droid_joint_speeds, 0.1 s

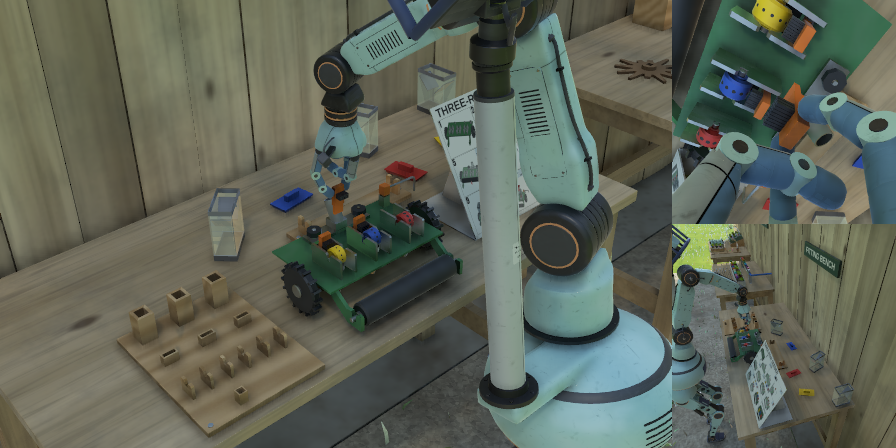R joints -18 5 111 -5 52 19, 398 120 215, 6 0 -100, 100 2 6, 30, tips 0 29 103, 18 9 148, -18 9 147. Torso joints 264. Base. Camera -697 1004 1054, 66 -52 -55, -64 -77 -4

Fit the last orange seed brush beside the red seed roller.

[0.73, -0.10, 0.19, 0.20, -0.09, -0.84, 0.90, 0.000, 0.000, 0.000, 0.000, 0.000, 0.000, 0.000, 0.000, 0.000, 0.000, 0.000, 0.000, 0.00]
